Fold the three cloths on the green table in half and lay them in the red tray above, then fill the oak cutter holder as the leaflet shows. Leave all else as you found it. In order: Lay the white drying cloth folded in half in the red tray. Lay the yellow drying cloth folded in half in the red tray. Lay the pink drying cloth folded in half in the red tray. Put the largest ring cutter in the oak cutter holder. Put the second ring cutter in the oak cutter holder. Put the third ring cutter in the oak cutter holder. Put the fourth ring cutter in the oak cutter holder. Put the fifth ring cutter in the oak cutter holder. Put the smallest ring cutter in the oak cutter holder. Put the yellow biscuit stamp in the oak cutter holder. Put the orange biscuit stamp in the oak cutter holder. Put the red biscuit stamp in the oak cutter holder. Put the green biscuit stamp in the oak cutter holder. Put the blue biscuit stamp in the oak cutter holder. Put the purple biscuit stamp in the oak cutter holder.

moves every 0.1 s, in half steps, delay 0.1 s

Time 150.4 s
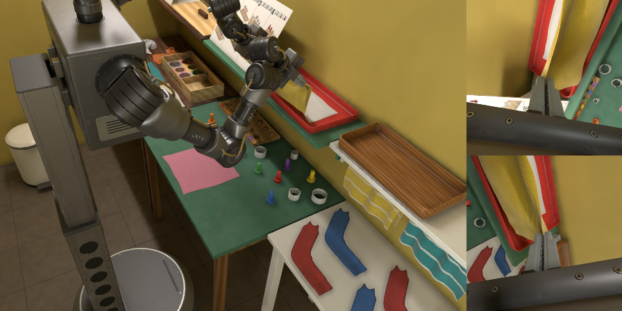C541 R566653522566566535558425532002e504679470 L541653568566566536442575468002e464571582

R570496535497500505500 L569494536497500505500e510518499
R569500536497500505500 L569500536497502505500e516522493
R570504539497500505500 L571504537497502505500e520528488
R568512538497498505500 L568512538497500505500e525538484
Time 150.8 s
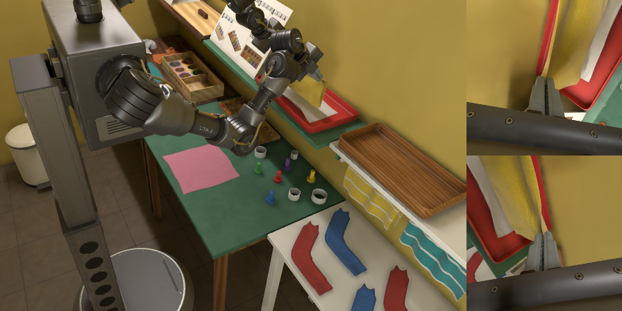C541 R580651529563570533562429533002e513669472 L556651575563570534439572467002e466575582

R567520535500500504500 L566518537498500503500e529544477
R564526533500500504500 L564524533498500503500e532556476
R559526531498500503500 L559526531498500503500e532564476
R548524525 L545524525e528554474
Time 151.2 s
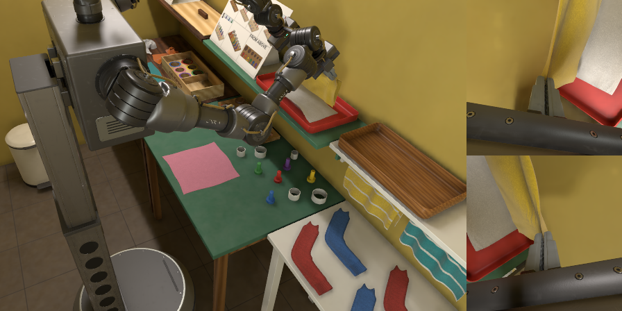C541 R596655538560573532564432535002e522657472 L571655583560573533436568466002e473588577

R533518519499500502500 L533520519499500502500
R516512512 L517510510
L505502503
R500500500 L498500499
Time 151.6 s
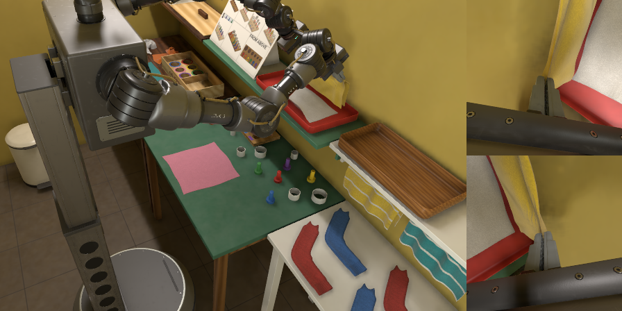C541 R602659541559574532565433535002e525653472 L577659587559574532435567465002e476593573

hold
hold
hold
hold
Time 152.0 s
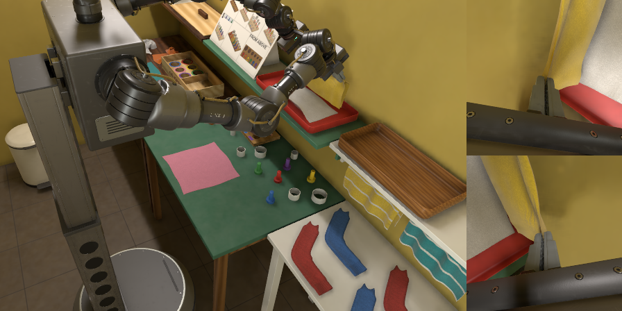C541 R602659541559574532565433535002e525653472 L577659587559574532435567465002e476593573

hold
hold
hold
hold
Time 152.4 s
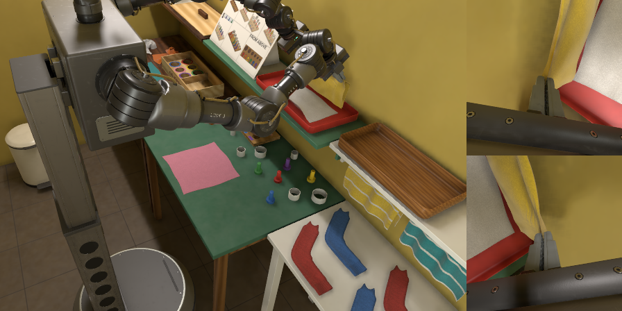C541 R602659541559574532565433535002e525653472 L577659587559574532435567465002e476593573

hold
hold
hold
hold
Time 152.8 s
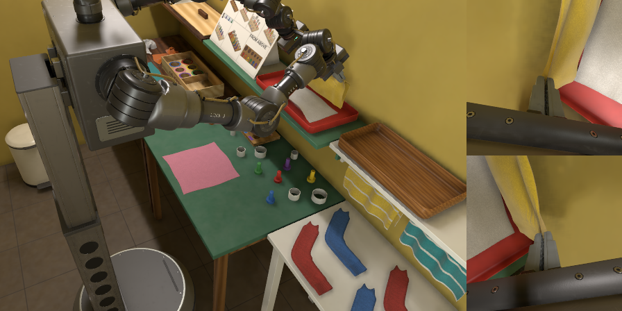C541 R602659541559574532565433535002e525653472 L577659587559574532435567465002e476593573

hold
hold
hold
hold
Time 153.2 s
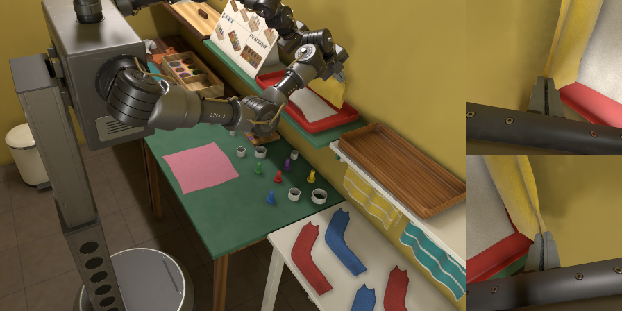C541 R602659541559574532565433535002e525653472 L577659587559574532435567465002e476593573

hold
hold
hold
R505504503499500502500 L505504503499500502500
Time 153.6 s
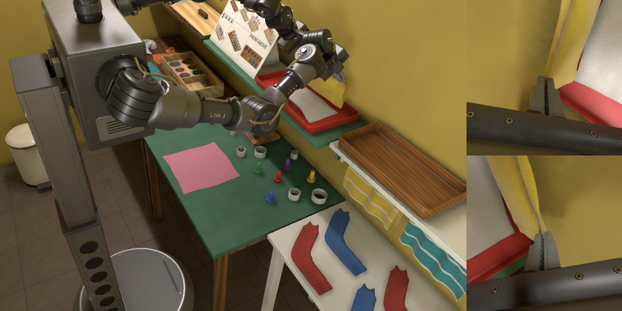C541 R602659541559574532565433535002e525653472 L577659587559574532435567465002e476593573

R510510506 L510510506
R509520505498500503500 L509520505498500503500
R502528501 L502528501
R488528493498500503500 L488528493498500503500
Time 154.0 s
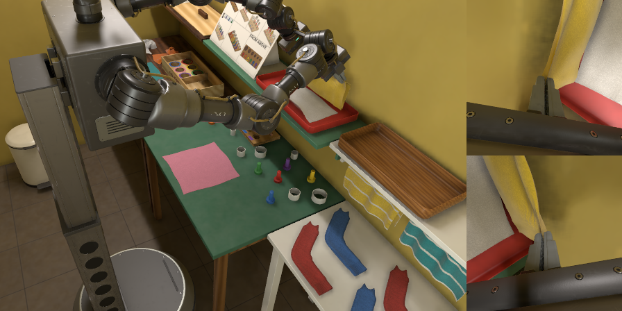C541 R603661542558575531566434536002e525651472 L578661587558575532434566464002e478596571

R476526486 L476524489e492506527
R469522485499500502500 L469520485499500502500
R469522485499500502500 L470522483499500502500
R472522484 L472522484498500503500
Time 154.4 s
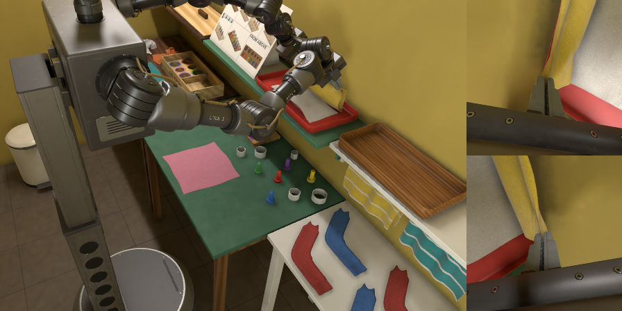C541 R600666540557576531567436536002e523657471 L575666585557576531433565464002e477598575

R473524483499500502500 L472524484
R473526483498500503500 L472524484
R472524484 L472524484499500502500
R471522486 L471524486498500503500
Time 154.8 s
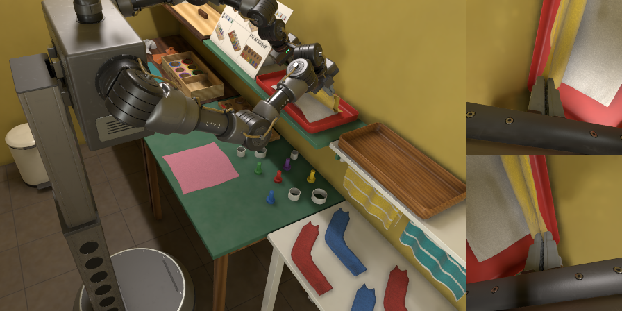C541 R594672536555578530568437537002e518666468 L569671582556577530432563464002e474598580

R472522484499500502500 L471524486
R472524484 L473524483
R474524485498500503500 L473524483499500502500
R474526485 L474526485498500503500
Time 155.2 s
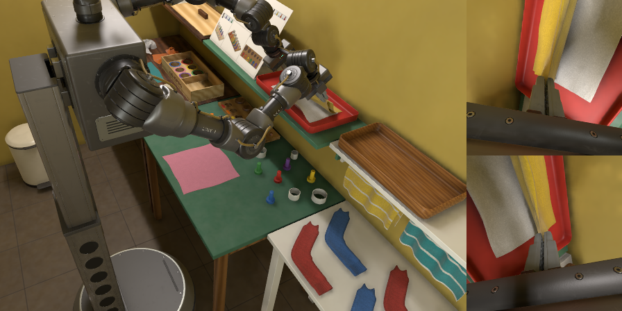C541 R588676533555578530569438537002e514672466 L563676579555578530431562463002e473599583

R476526486 L476526486
R475528488499500502500 L474528485498500503500
R476528486498500503500 L475528488
R476526486498500503500 L475528488498500503500
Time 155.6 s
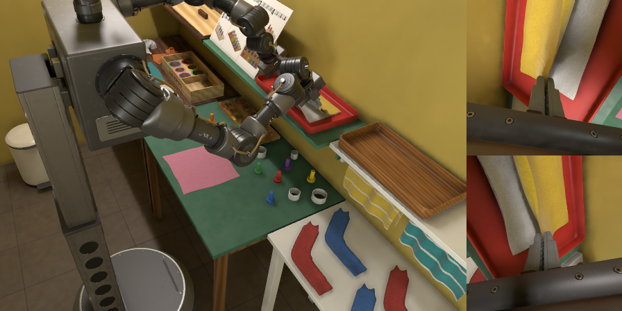C541 R583681531554579529570439538002e511676465 L558681577553579529430561462002e473600584

R477524487498500503500 L479524488e499502502
R483520490 L483518490e499502502
R488514493499500502500 L489512491499500502500e500502500
L493508496
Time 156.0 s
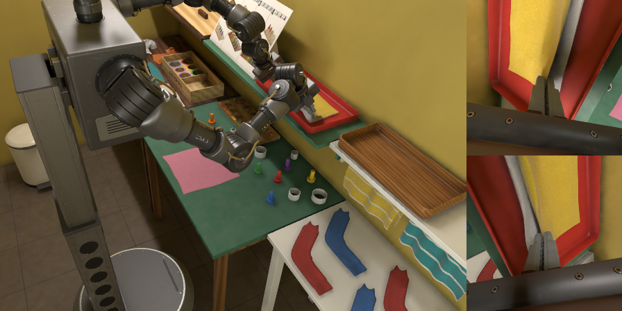C541 R579686528552581528571441538002e507681463 L554686574552580528429559462002e472602585

R498502499
hold
hold
hold
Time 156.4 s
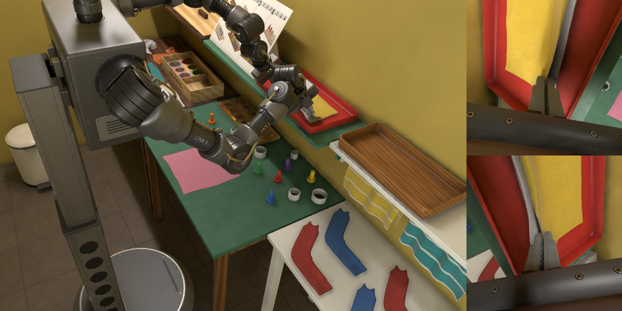C541 R578687528552581528571441538002e507681462 L553687574552581528429559462002e472602585

R500500500500500500515 L498498499500500500515
hold
L500500500
hold
hold
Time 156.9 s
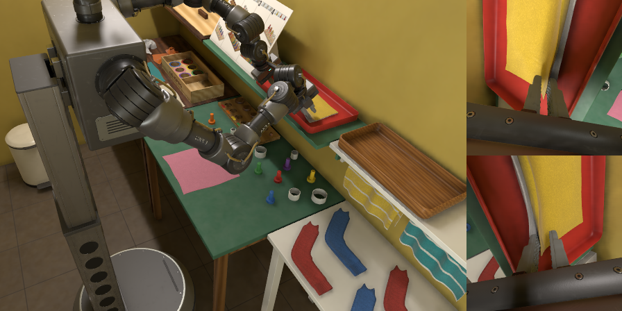C541 R578687528552581528571441538017e507681462 L553687574552581528429559462017e472602586

hold
R495494497 L497494498
R490484494 L490484494
R480472491 L481470489
R471462486 L472462484
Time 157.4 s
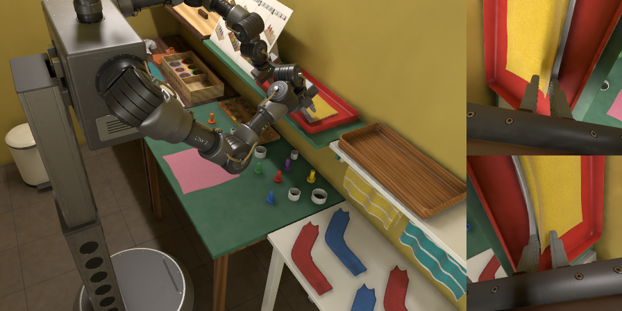C541 R578686528552581528571441538017e506681463 L553686574552581528429559462017e472601586

R467458481501500498500 L466460483501500498500
R463460479502500497500 L465460480502500497500
R461468476502500497506 L460468478503500495505
R456480476502500497500 L456478476
